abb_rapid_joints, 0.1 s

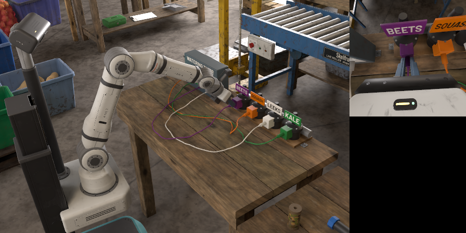R joints 5 19 100 19 24 -27, 705 -25 900, 62 8 -78, 13 -99 0, 12. Torso joints 289. Base. Camera -128 -1329 1834, 33 77 -54, 90 -43 -7
MoveAbsJ [4.8,19.3,100.2,19.0,23.7,-26.9], vmax, fine, tool0;
g_MoveTo 12.2;
Set_torso [289.0];
Set_base [0.0,0.0,0.0];

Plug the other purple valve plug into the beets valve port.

MoveAbsJ [4.9,19.2,100.4,19.1,23.6,-27.1], vmax, fine, tool0;
g_MoveTo 36.2;
Set_base [0.1,0.0,0.0];
